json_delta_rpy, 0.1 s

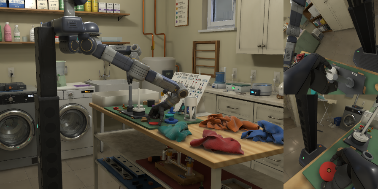R 417 -315 27, -40 -14 -91, -33 94 0, 43, tips 16 6 125, 15 85 126, 6 44 73, -9 40 65, -21 39 59. L 440 44 223, 0 0 -100, 64 77 0, 24, tips 15 -22 125, 15 -77 126, 6 -43 74, -10 -40 66, -22 -39 60. Base. Camera -468 -1840 451, 46 87 -15, 88 -47 0

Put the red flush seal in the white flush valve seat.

{"right": {"grip": 0.31, "thumb": {"thumb_x": -0.3, "thumb_y": -4.6, "thumb_z": 0.0}, "index": {"index_x": 0.0, "index_y": 4.9, "index_z": 0.0}, "middle": {"middle_x": 0.0, "middle_y": 0.1, "middle_z": 1.0}, "ring": {"ring_x": 0.0, "ring_y": 0.0, "ring_z": 2.0}, "little": {"little_x": -0.1, "little_y": 0.0, "little_z": 1.4}}, "left": {"grip": 0.22, "thumb": {"thumb_x": 0.0, "thumb_y": -1.6, "thumb_z": 0.0}, "index": {"index_x": 0.0, "index_y": 1.0, "index_z": 0.0}}}
